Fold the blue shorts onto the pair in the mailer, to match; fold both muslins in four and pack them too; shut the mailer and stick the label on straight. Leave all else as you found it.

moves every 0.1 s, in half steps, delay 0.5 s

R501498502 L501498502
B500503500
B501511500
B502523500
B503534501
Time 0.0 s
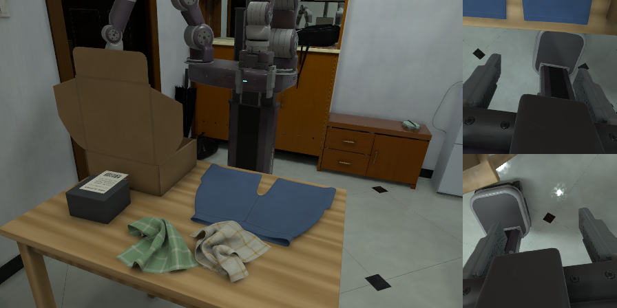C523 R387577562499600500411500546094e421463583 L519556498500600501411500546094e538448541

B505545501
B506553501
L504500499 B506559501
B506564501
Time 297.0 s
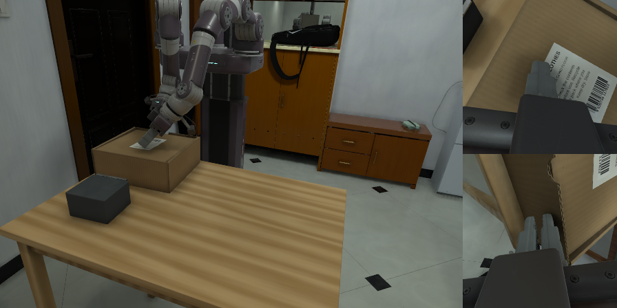C523 R428608534479579442473439426010e443494557 L431597483433575499497499600000e486500523

L513504539
L513504539
L513504539
L513504539
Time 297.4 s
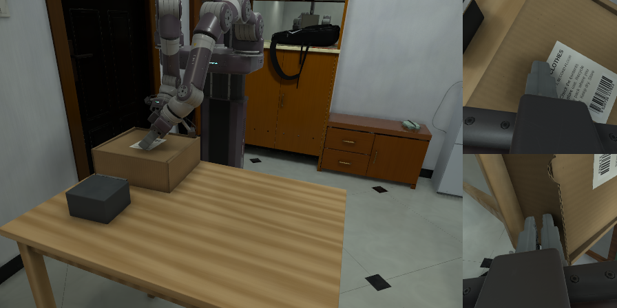C523 R428608534479579442473439426009e443494557 L432599484433574498497500600000e486500524

L513504539
L513504539
L514504538
L513504536
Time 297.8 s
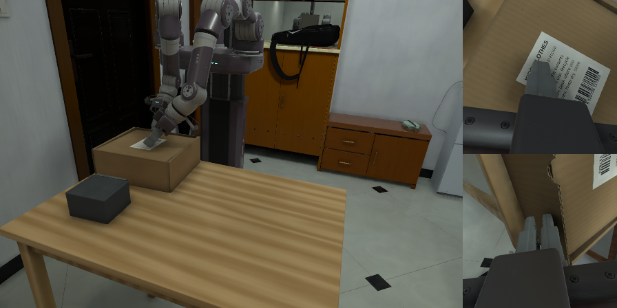C523 R428608534479579442473439426009e443494557 L434599491433574497497501600000e487496525

L511502538
L513502539
L512502535
L507502523
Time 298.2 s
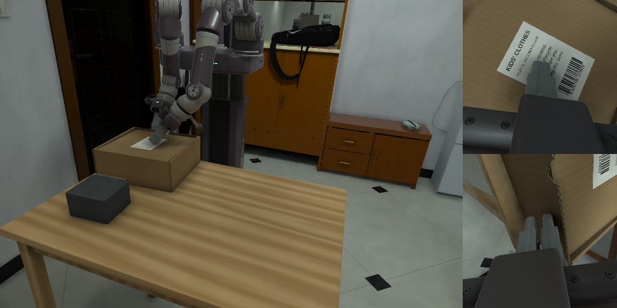C523 R428608534479579442473439426009e443494557 L437599498433574497497501600000e488494527

hold
hold
hold
hold
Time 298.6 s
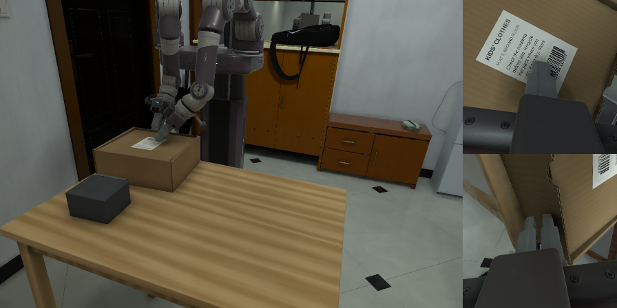C523 R428608534479579442473439426009e443494557 L439600505433574498497500600000e488492529

R494486508500500500506 L504490507
R489474515500500500511 L508478509
R487468519 L508468509e509476511
R486466520498502501510 L512470514e513478515
R474458519497502503500 L524482524
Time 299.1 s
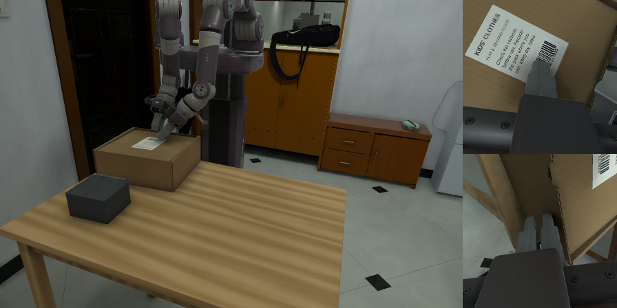C523 R428608534479579442473439426009e443494557 L440600506433574498497500600000e488492529

R462448514494500502510 L537494537
R455444512494500502500 L542500543
R454442511494500502510 L543500544
R454442511494500502500 L543500544
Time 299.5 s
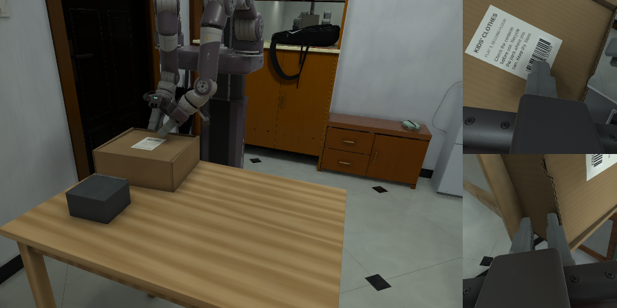C523 R426602536479579442473439426030e440488558 L442595508433575498497500600000e490487532

R454442511491500502510 L543500544
R452440512491502502500 L545500546
R457444511493502504500 L541504541500500500500
R472466508 L525524526
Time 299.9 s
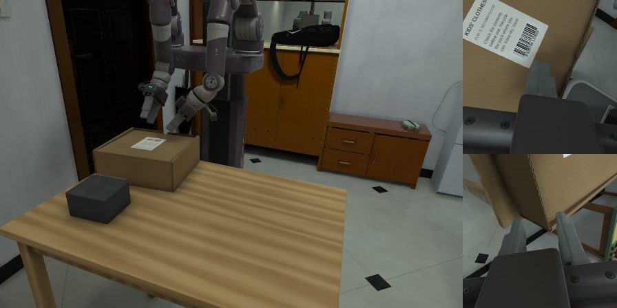C523 R418591539478576440474436428050e430478561 L449594515433575498497500600000e495484534

L508544509
L501556502
L500552497
L498530494
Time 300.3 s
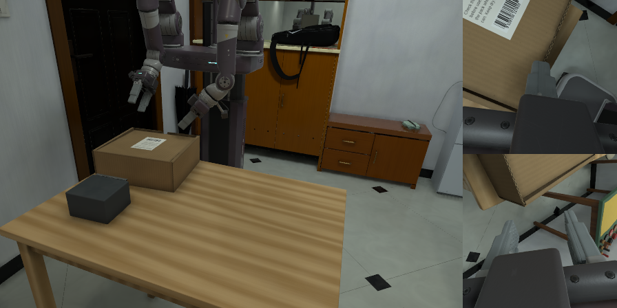C523 R408579541476573436474432432060e419468567 L459594525433575498497500600000e501483536

L497508490
L495498488
R500498503 L495498485
L495500485
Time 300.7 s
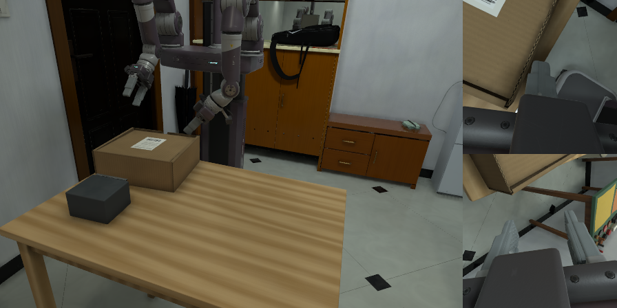C523 R406576542476572435475431432060e418467568 L461603527433574499497500600000e501491533

L495500485
L494498487
L494498487
L494498487
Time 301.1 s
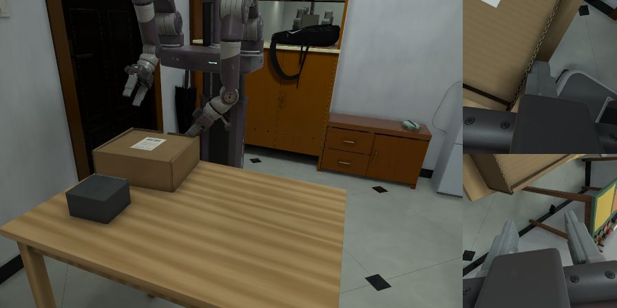C523 R406576542475572435475431433060e418467568 L460607524433574499497500600000e501495532

L495498488
L496498493
hold
hold
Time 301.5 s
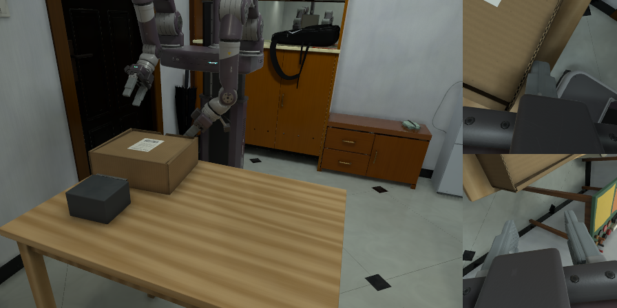C523 R406576542475572435475431433060e418467568 L459607521433575498497500600000e500495531

L510488512498498501500
L521478521498496501500
L525474526500496500500
R500496503500500500511 L527472522500494500517
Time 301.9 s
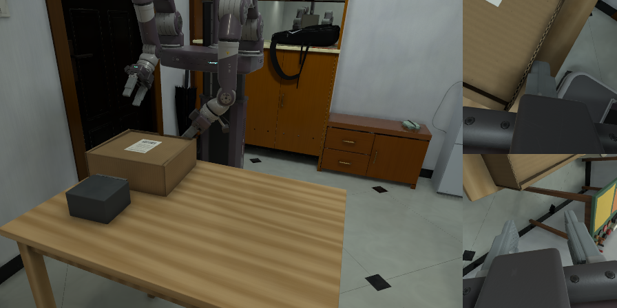C523 R406576542475572435475431433060e418467568 L458607519433575498497500600000e500495530

R496490501 L539462503501488502500
R492486497500500500520 L555452484500482503530
R490482495 L563446475500480503500
R490482495500500500512 L564446474500480503517
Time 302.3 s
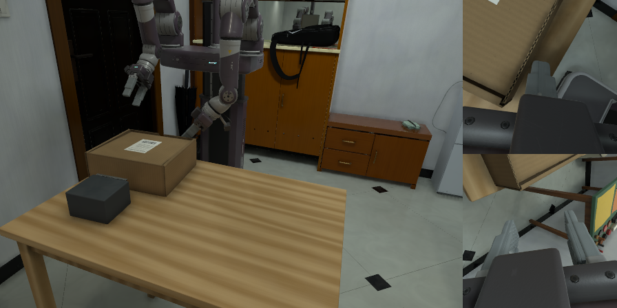C523 R406576542475572435475431433060e418467568 L460605521433574497496500600000e501493531

R489482496 L563446472500478503500
R489482496 L563446472500478503514
L560448472500480503500
R498496501 L556450470500480503515
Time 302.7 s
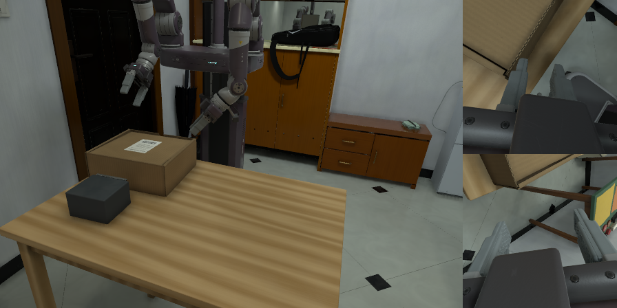C523 R405574541476572435475431433083e417464570 L471595521433574490485500599034e512483534

L555452472500482503500
L555452472500482503515
L555452472498482504500
L552454474497482503500
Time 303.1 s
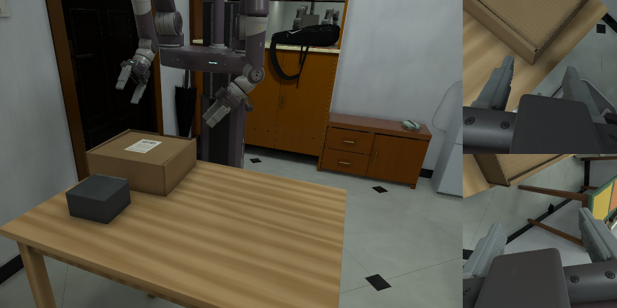C523 R403571540476572435475431432094e415460572 L484584515434572479469500595065e523473538

L532472485
L512490495500496500500
hold
L498498501
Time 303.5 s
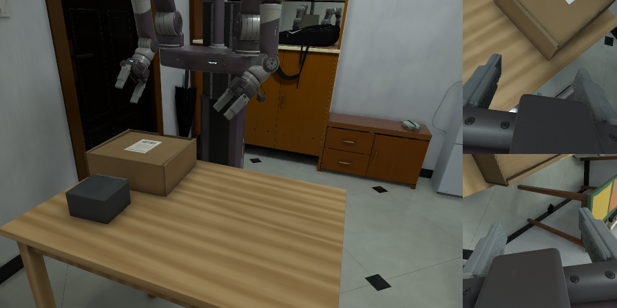C523 R403571540476572435475431432094e415460572 L496574508436570469456500590094e531465542

hold
hold
hold
hold
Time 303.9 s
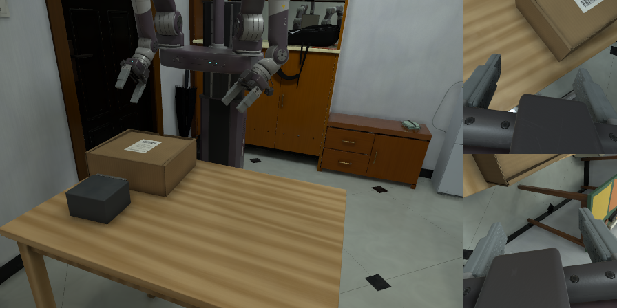C523 R403571540475572435475431432094e415460572 L502569505438570464450500587094e533462544

hold
hold
hold
hold
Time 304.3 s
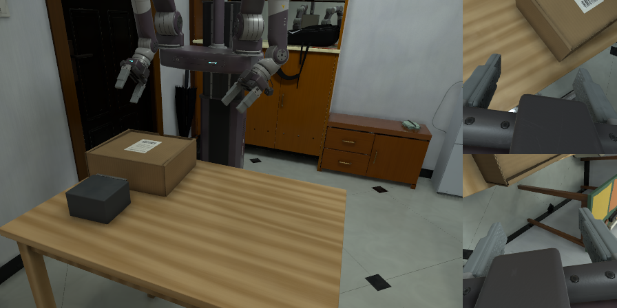C523 R403571540475572435475431432094e415460572 L502569505438570464451500587094e533462544

hold
hold
hold
hold
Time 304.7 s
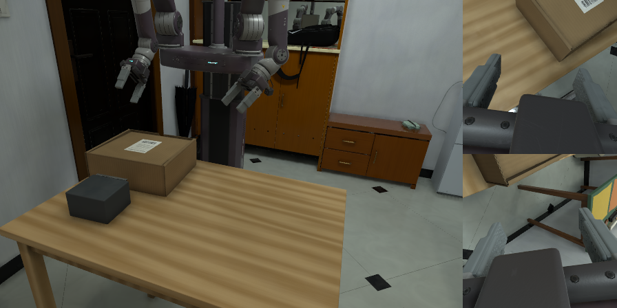C523 R403571540475572435475431432094e415460572 L502569505438570464451500587094e533462544

hold
hold
hold
hold
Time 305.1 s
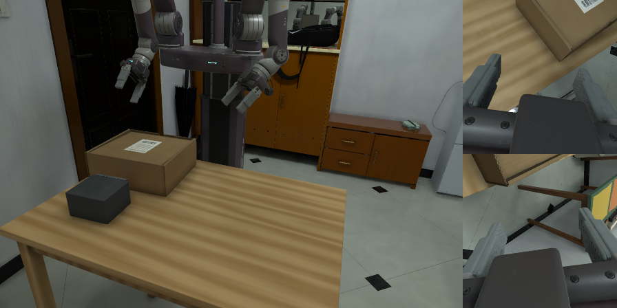C523 R403571540475572435475431432094e415460572 L502569505438570464451500587094e533462544

done
